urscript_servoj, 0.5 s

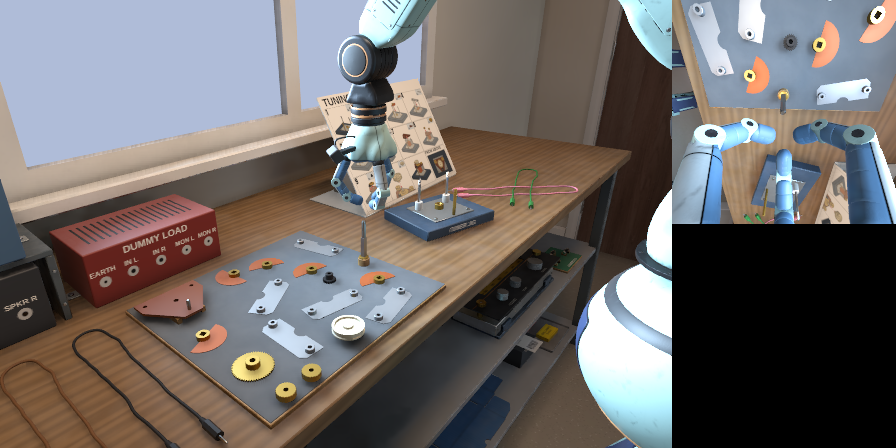R joints -5 26 109 -2 38 33, 451 38 923, 0 -2 -100, 90 -44 0, 23, tips 0 -19 133, 17 10 133, -17 10 132. Torso joints 286. Base. Camera -57 641 1234, 64 -65 -40, -72 -69 -3
servoj([-0.0878, 0.4533, 1.9109, -0.0414, 0.6573, 0.5776])
rq_move(214)
set_thumb([0.000, -0.019, 0.133])
set_index([0.017, 0.010, 0.133])
set_middle([-0.017, 0.010, 0.132])
set_torso([0.286])
set_base([0.000, 0.000, 0.0000])

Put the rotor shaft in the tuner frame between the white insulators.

servoj([-0.1205, 0.4806, 1.9162, -0.0328, 0.6225, 0.6126])
set_index([0.017, 0.010, 0.132])
set_base([0.000, 0.000, 0.0001])
